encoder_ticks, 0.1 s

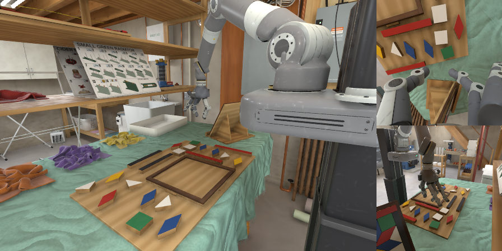R joints 33 52 -12 79 -2 56 -42, 562 -425 1019, 3 -1 -100, 93 -37 3, 46, tips 0 -36 176, 30 122 159, 0 33 178, -30 122 159. Torso joints 931. Base. Camera 37 599 1259, 50 -83 -26, -86 -51 -2
2424,2644,1916,2952,2028,2685,1573,46,0,-36,176,30,122,159,0,33,178,-30,122,159,931,0,0,2048

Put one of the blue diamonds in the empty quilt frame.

2420,2666,1916,2990,2070,2610,1561,46,0,-36,176,30,125,157,0,34,178,-30,125,156,931,0,0,2048
